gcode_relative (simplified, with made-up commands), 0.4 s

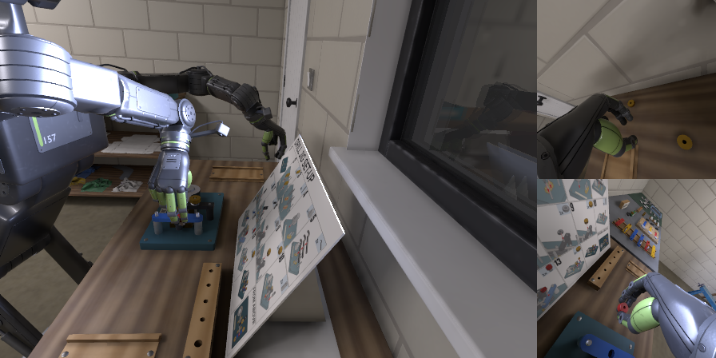R 442 -80 119, 1 1 -100, 27 -96 0, 12, tips 15 32 124, 24 59 125, 7 60 125, -10 43 56, -22 42 51. L 564 338 123, 0 0 -100, -71 -71 0, 26, tips 15 -26 124, 24 -68 126, 7 -68 126, -10 -40 66, -21 -39 59. Base. Camera 730 -585 478, -17 89 -43, 98 21 6

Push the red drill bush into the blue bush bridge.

T1 G91 G1 X-36.3 Y49.9 Z-9.7 A0.2 B-0.3 C0.0 S0.0
T1 M100 (thumb) -0.9 -3.5 0.9
T1 M100 (index) -0.2 1.7 0.6
T1 M100 (middle) -0.2 1.0 0.1
T2 G91 G1 X0.0 Y0.0 Z0.0 A0.0 B0.0 C0.0 S26.5
